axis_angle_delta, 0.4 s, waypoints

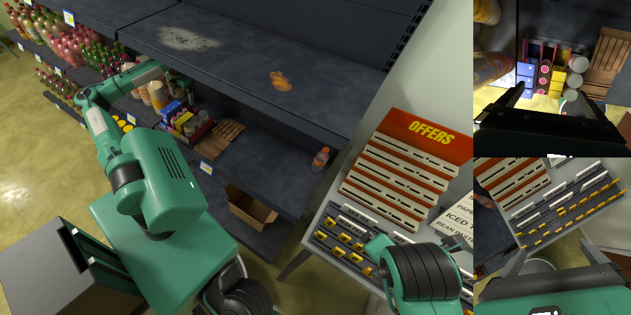R 357 -409 372, 41 -9 -91, -21 -98 0, 110. L 491 573 188, 0 0 -100, 16 -99 0, 110. Base. Camera 39 -248 916, 43 41 -81, 71 -70 2

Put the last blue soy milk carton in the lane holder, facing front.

done
